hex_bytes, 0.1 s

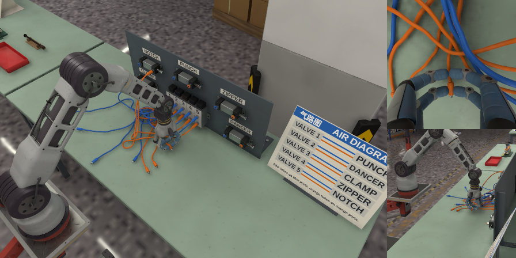R -137 1067 866, 3 100 -5, 83 0 56, 0, tips 18 -12 131, 18 4 132, -18 10 132, -18 -13 133. Base. Camera 1089, -2 74 67, 100 2 0

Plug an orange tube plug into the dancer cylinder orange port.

8048018438067FD7F4FFF800800800800800800800800800800800800800800800
